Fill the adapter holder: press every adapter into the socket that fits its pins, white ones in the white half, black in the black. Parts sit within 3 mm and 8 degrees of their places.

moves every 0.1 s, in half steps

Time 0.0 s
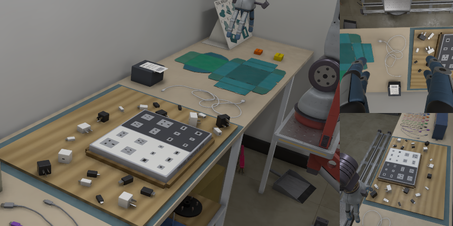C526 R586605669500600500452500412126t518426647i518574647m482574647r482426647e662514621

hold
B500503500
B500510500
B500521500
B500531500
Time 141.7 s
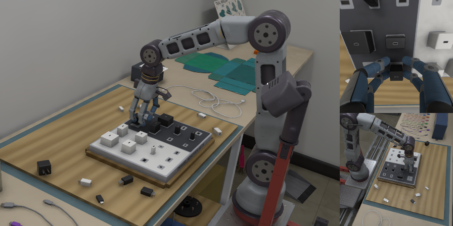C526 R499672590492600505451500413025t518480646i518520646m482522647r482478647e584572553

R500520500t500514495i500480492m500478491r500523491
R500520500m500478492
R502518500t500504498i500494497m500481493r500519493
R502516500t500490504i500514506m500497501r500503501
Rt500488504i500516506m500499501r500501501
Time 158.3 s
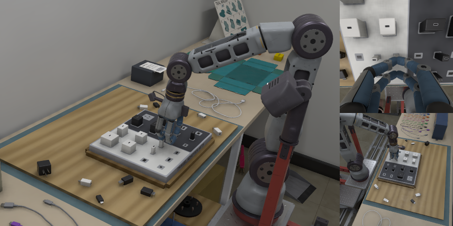C526 R521670556496600502549500587000t518497645i518506645m482505646r482496646e610570543

R500494500t500524486
R499486494499500496500
R497480486496500493500t500522487i500468480m500468478r500533478
R489480466489498482500i500468480m500468479r500532478
R482484445485494471500t500522486i500467479m500467478r500533477
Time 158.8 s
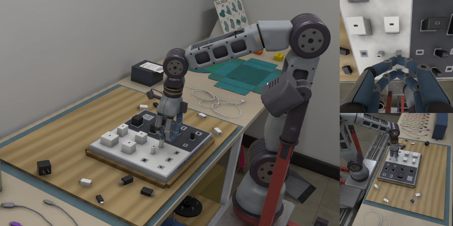C526 R521666552503600499548500588000t518497645i518506645m482505646r482496646e607570544

R473492422480492460500t500515491i500476486m500476485r500524485
R468498405475492450500t500505498i500489496m500490495r500510495
R465506398472492445500t500492501i500504501m500505500r500494500
R464510396472492445500t500494501i500503501m500504501r500495501
R464518396474492445500t500492501i500507501m500507501r500492501
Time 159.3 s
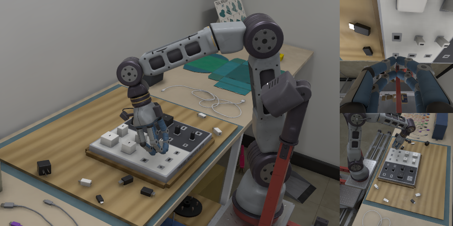C526 R514665527546587480541499591001t518491646i518508646m482508646r482492646e572575543

R465522401477492448500t500492501i500509501m500508501r500491501
R472526418481494457500t500490500i500510500m500510500r500490500
R478528437486496466500t500490500i500511500m500511500r500489500
R486528460488498478500t500490500i500511500m500511500r500489500
R492524477493500487500t500494500i500507500
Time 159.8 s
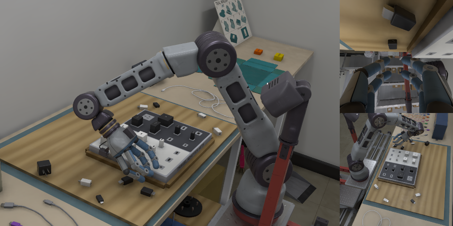C526 R508671507574561473535499594028t518478647i518521647m482521647r482479647e544589536

R496514491497500495500i500504500r500496500
R497508497
R500502500
hold
hold
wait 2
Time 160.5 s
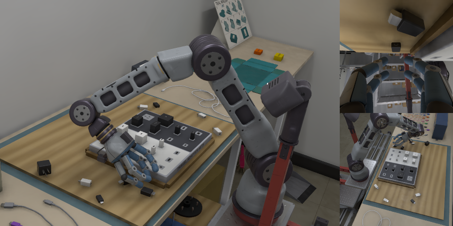C526 R507673506576559472535500594035t518475647i518525647m482526647r482475647e542591535

R502516501500504500500t500501500i500499500m500498500r500502500
R502530501500506500500t500505498i500493498m500493498r500507498
R500538500t500502500i500498500m500498500r500502500
R500538500500502500500t500503499i500497499m500497499r500503499
R500526500t500505499i500493498m500493498r500507498
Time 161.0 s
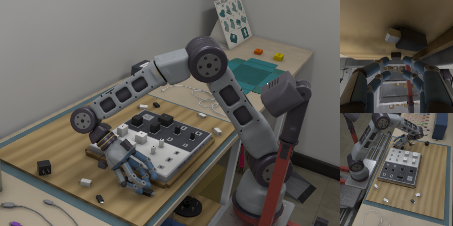C526 R507681506575559470538500593028t518478646i518522646m482522646r482478646e539593535

R500512500t500500501i500501500m500501500r500499500
Rt500498501i500502501m500502501
hold
Rt500500501i500501502m500500501r500500501
Rt500504500i500497501m500496500r500504500
